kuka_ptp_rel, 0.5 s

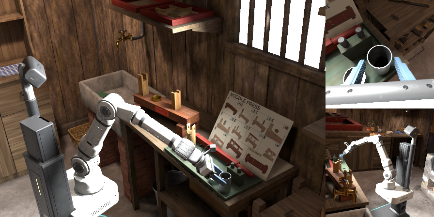R joints 74 25 92 42 27 -57, 318 -643 81, 47 -52 -71, -74 -67 0, 63. Torso joints 258. Camera -791 -1380 1129, 64 61 -47, 67 -74 -5

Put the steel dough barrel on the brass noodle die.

PTP_REL {A1 -0.76, A2 3.18, A3 -2.38, A4 0.14, A5 -0.88, A6 0.20}
